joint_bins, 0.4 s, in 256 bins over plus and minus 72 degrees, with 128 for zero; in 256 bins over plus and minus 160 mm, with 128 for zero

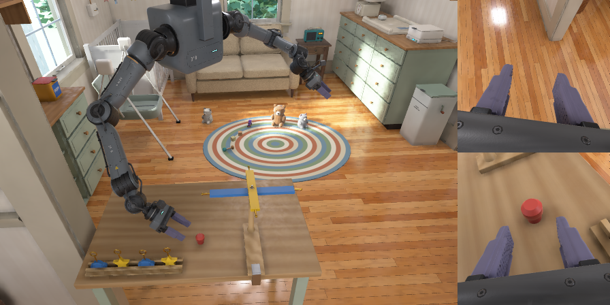R joints -7 57 -19 64 -21 29 -144, 448 -527 55, 73 40 -56, 48 -88 0, 56. L joints 11 66 -22 119 -40 -62 -69, 529 425 295, 71 32 -63, 41 -91 0, 52. Torso joints 528. Base. Camera 1071 -949 937, -54 60 -58, 76 65 -3

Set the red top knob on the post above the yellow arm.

134 125 124 124 127 128 126 152 128 128 128 128 128 128 128 142 128 128 128 128
